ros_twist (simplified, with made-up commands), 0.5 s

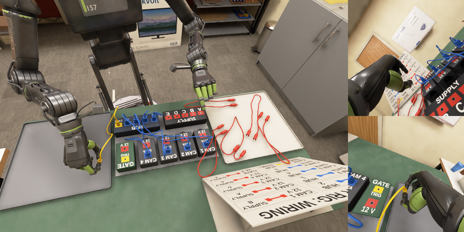R 540 -209 72, 13 24 -96, 92 -40 2, 2, tips 18 33 107, 21 55 109, 7 45 63, -10 43 55, -22 42 51. L 531 192 155, 74 -12 -66, -57 42 -71, 12, tips 15 -27 124, 15 -66 125, 6 -43 74, -10 -41 66, -21 -39 59. Base. Camera 800 -89 625, -48 29 -82, 45 89 5

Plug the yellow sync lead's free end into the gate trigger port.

right_twist: {linear: {x: 0.029, y: 0.120, z: 0.015}, angular: {x: 0.47, y: -0.27, z: -0.42}}
right_gripper: {position: 0.000}
right_thumb: {thumb_x: 0.000, thumb_y: 0.000, thumb_z: 0.000}
right_index: {index_x: 0.000, index_y: 0.000, index_z: 0.000}
right_middle: {middle_x: 0.000, middle_y: 0.000, middle_z: 0.000}
right_ring: {ring_x: 0.000, ring_y: 0.000, ring_z: 0.000}
right_little: {little_x: 0.000, little_y: 0.000, little_z: 0.000}
left_twist: {linear: {x: 0.000, y: 0.001, z: 0.000}, angular: {x: 0.00, y: 0.00, z: 0.00}}
left_gripper: {position: 0.013}
left_thumb: {thumb_x: 0.000, thumb_y: 0.000, thumb_z: 0.000}
left_index: {index_x: 0.000, index_y: 0.000, index_z: 0.000}
left_middle: {middle_x: 0.000, middle_y: 0.000, middle_z: 0.000}
left_ring: {ring_x: 0.000, ring_y: 0.000, ring_z: 0.000}
left_little: {little_x: 0.000, little_y: 0.000, little_z: 0.000}
cmd_vel: {linear: {x: 0.000, y: 0.000}, angular: {z: 0.000}}
